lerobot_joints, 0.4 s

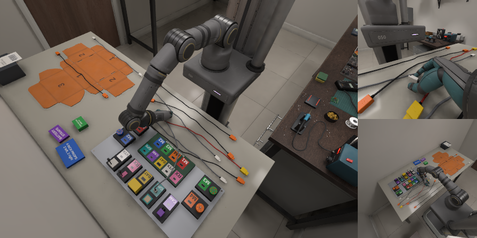R joints 2 73 0 62 8 102 -117, 381 -10 12, -59 -40 -70, -60 80 5, 10, tips 14 23 104, 13 54 105, 6 36 61. Torso joints 578. Base. Camera 747 357 696, -45 -36 -82, -67 74 5
{"j1.pos": 1.7, "j2.pos": 72.6, "j3.pos": 0.1, "j4.pos": 62.5, "j5.pos": 8.1, "j6.pos": 102.4, "j7.pos": -116.6, "grip.pos": 12, "thumb_x.pos": 13.5, "thumb_y.pos": 23.1, "thumb_z.pos": 104.1, "index_x.pos": 12.8, "index_y.pos": 54.1, "index_z.pos": 105.5, "middle_x.pos": 5.7, "middle_y.pos": 36.4, "middle_z.pos": 60.6, "t1.pos": 577.9, "forward.pos": 0.0, "left.pos": 0.0, "turn_left.pos": 0.0}

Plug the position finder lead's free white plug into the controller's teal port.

{"j1.pos": 0.9, "j2.pos": 72.3, "j3.pos": 0.8, "j4.pos": 58.6, "j5.pos": 8.9, "j6.pos": 106.2, "j7.pos": -114.7, "grip.pos": 10, "thumb_x.pos": 12.4, "thumb_y.pos": 24.6, "thumb_z.pos": 104.3, "index_x.pos": 12.9, "index_y.pos": 53.9, "index_z.pos": 105.6, "middle_x.pos": 4.7, "middle_y.pos": 36.2, "middle_z.pos": 62.1, "t1.pos": 577.9, "forward.pos": 0.0, "left.pos": 0.0, "turn_left.pos": 0.0}
